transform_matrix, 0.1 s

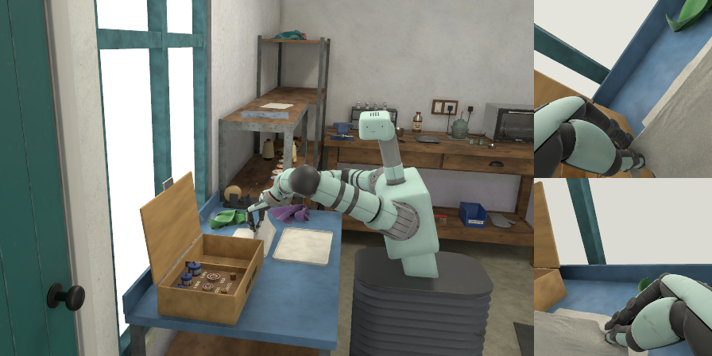R 584 -171 105, 3 82 -57, 100 1 6, 0, tips 12 34 105, 18 39 104, 6 39 106. L 585 55 105, 6 14 -99, -100 -1 -6, 0, tips 15 -30 106, 18 -40 105, 3 -35 104. Base. Camera 290 1589 758, 16 -95 -28, -98 -17 3
right matrix: -0.054 0.998 0.027 0.584 0.571 0.009 0.821 -0.171 0.819 0.060 -0.570 0.105; gripper: 0.000; thumb: 0.012 0.034 0.105; index: 0.018 0.039 0.104; middle: 0.006 0.039 0.106
left matrix: 0.014 -0.998 0.056 0.585 -0.990 -0.006 0.138 0.055 -0.138 -0.057 -0.989 0.105; gripper: 0.000; thumb: 0.015 -0.030 0.106; index: 0.018 -0.040 0.105; middle: 0.003 -0.035 0.104
base: 0.000 0.000 0.000

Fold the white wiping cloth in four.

right matrix: -0.019 1.000 0.008 0.601 0.576 0.004 0.817 -0.172 0.817 0.020 -0.576 0.096; thumb: 0.015 0.057 0.094; index: 0.016 0.027 0.099; middle: 0.004 0.031 0.101
left matrix: 0.008 -1.000 0.011 0.603 -0.991 -0.006 0.136 0.055 -0.136 -0.012 -0.991 0.096; thumb: 0.015 -0.055 0.095; index: 0.016 -0.027 0.098; middle: 0.005 -0.031 0.101
